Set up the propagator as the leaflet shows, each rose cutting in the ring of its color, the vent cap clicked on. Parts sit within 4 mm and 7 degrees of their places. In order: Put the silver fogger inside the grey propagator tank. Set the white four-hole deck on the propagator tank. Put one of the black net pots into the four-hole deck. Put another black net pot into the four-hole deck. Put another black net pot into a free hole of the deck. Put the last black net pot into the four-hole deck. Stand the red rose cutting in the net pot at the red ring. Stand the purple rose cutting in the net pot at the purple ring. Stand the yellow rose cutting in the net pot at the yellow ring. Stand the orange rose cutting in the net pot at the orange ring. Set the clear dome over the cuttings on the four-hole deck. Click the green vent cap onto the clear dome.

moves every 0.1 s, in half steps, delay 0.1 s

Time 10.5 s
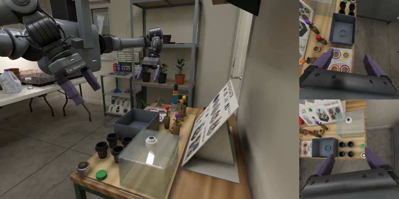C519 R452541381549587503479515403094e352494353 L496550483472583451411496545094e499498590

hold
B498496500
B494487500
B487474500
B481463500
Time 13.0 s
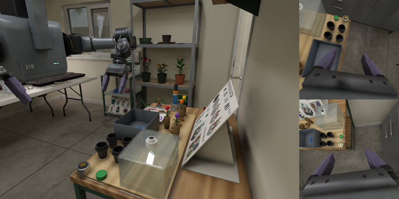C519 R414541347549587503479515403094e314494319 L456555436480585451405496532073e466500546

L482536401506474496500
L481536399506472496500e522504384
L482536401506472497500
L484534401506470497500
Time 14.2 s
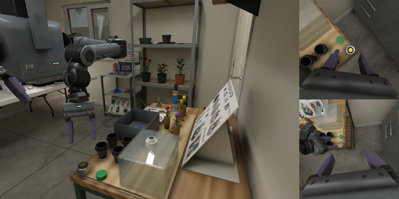C519 R414541347549587503479515403094e314494319 L443581373512592464406499467061e460506468

L499558484
L502538496
L504518500
L502506502
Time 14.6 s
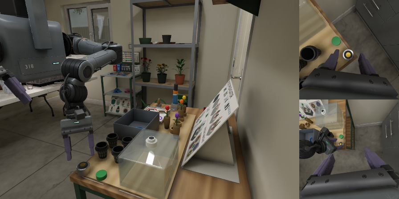C519 R414541347549587503479515403094e314494319 L443592369513593465406500465061e455512462

hold
hold
hold
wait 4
L500510500
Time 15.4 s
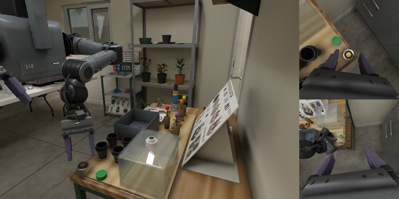C519 R414541347549587503479515403094e314493319 L443592369513593465406500465061e455513463

L500522498500498500500
L500538498
L500548498
L498544498
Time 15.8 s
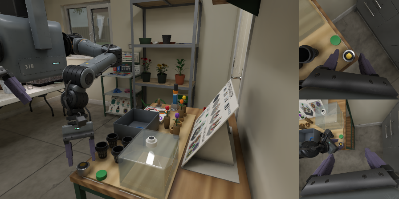C519 R414541347549587503479515403094e314493319 L443599369513593465407500464061e454515462

L498528498
L500512500
hold
L500500500
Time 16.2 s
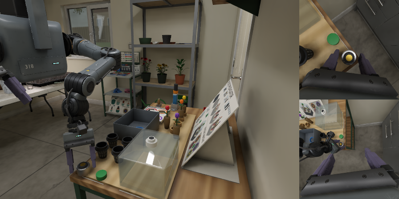C519 R414541347549587503479515403094e314493319 L443604369513593465407500464061e453519462

L500500500500500500472
hold
L500500500
hold
hold
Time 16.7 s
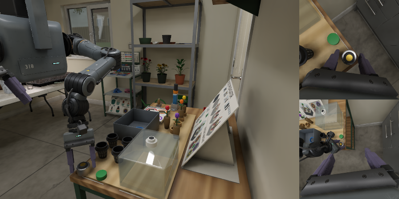C519 R414541347549587503479515403094e314493319 L443604369513593465407500464052e453519462

hold
hold
hold
L500488500
L500474502
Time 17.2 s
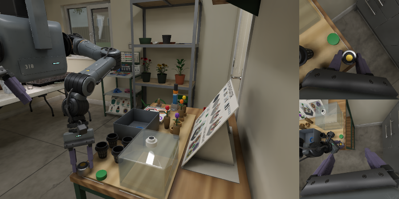C519 R414541347549587503479515403094e314493319 L443604369513593465407500464042e453519462

L507452509
L514432521
L528428542502498500500
L539434559502496500500
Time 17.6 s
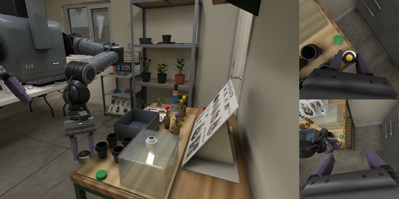C519 R414541347549587503479515403094e314493320 L445592372514593465407500464042e456514464

L544440571500496500500
L546444574500496500500
L549448576502496500500
L549454576502496500500e531456576
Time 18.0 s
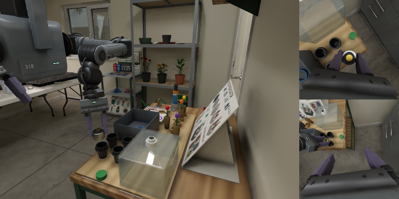C519 R414541347549587503479515403094e313493320 L455579388515593465408500461042e465506479

Re502504500 L551464582500494500500e527446584
L553474586500494502500e522464590
L556488588500496502500e516488591
Re500498500 L555496584500496500500
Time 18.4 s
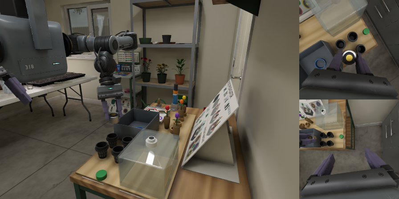C519 R414541347549587503479515403094e314494319 L466571406516593466410500457042e471498497

L553512586500494500500
L553522586
L551530584500496500500
L549532580500494500500
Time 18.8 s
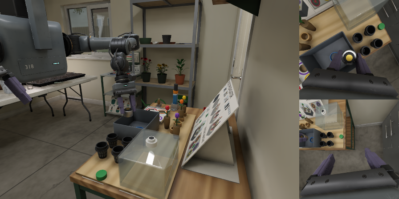C519 R414541347549587503479515403094e314494319 L478575425517593466411500454042e473499518

L539544563e489536561
L528556544502498500500
L514568521
L504574506
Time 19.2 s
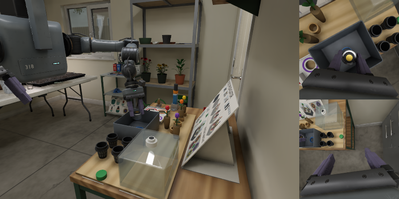C519 R414541347549587503479515403094e314494319 L486586438518593468412500452042e471506532

L500558500
L500534500
L502514500
hold
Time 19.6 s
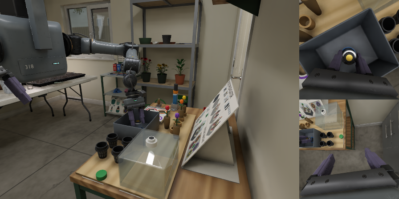C519 R414541347549587503479515403094e314494319 L486597438518593468412500452042e470512532

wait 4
L502500498498500500500
L504500496
L502500496
hold
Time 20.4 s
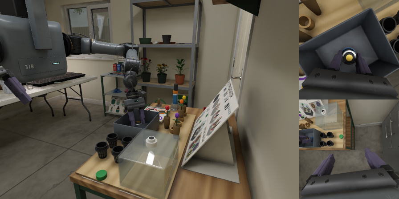C519 R414541347549587503479515403094e314494319 L486597437518593467412500452042e470513532

hold
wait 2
L500506500
L500512500
L500516500
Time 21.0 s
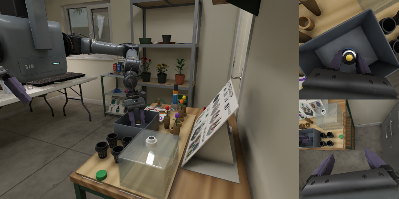C519 R414541347549587503479515403094e314494319 L486597437518593467412500452042e470513531

L500516500
L500516502
L500514502
L500508500
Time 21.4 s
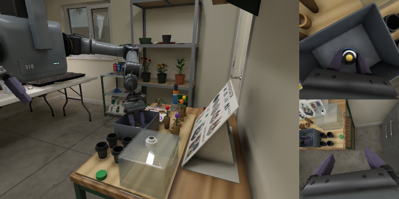C519 R414541347549587503479515403094e314494319 L486600437518593467412500452042e470515531

hold
hold
L500502500500500500511
hold
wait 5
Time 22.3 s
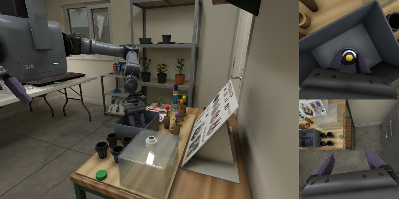C519 R414541347549587503479515403094e314494319 L486602437518593467412500452042e470515531

hold
hold
hold
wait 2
L498490500
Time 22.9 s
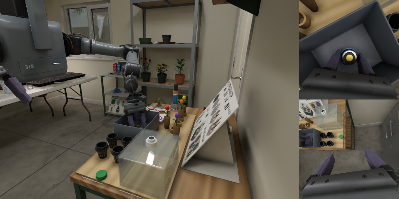C519 R415541347549587503479515403094e314494319 L487602437518593467412500452053e470515531

L498474500
L502448502
L504428506
L507426515
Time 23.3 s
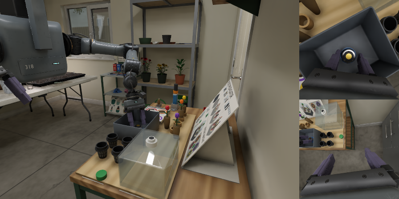C519 R414541347549587503479515403094e314494319 L486598437518593467412500452053e470513532

L508434523
L510452527498494500500
L512470527496488498500e493478531
Re500502500 L515482535496480498500e487486535
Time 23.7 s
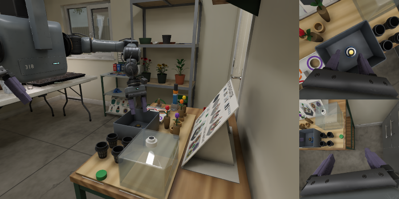C519 R414541347549587503479515403094e314494319 L488582441519592467413500451053e469506538

L518484545496476496500
L521492552496476494500
L523500556496476494483
L528506566494474497500
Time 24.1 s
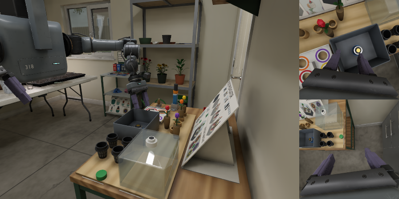C519 R414541347549587503479515403094e314494319 L492578451527590467423500437053e466504547

L531510578494470495500
L534514587493468493500
L534520589495468492500
L536526589495468490500
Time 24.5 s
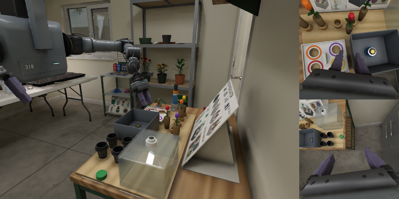C519 R414541347549587503479515403094e314494319 L498580466537588469436500423036e459506561

L533528585495468490500
L526526570495474492500e465502537
L518522549497482494500
L510524527498490498500
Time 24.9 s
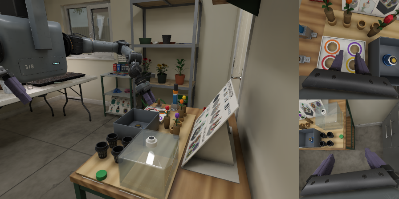C519 R414541347549587503479515403094e313493320 L506586486550584477458500409036e450508572

L503524510
L500514502
hold
hold
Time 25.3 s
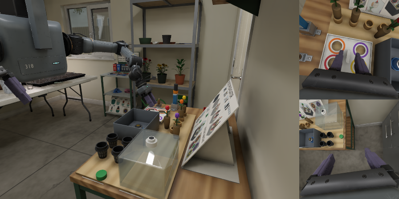C519 R414541347549587503479515403094e313493320 L507590490551583478462499407036e448509573

hold
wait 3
L500510500
L500522500
L500536498502500498500
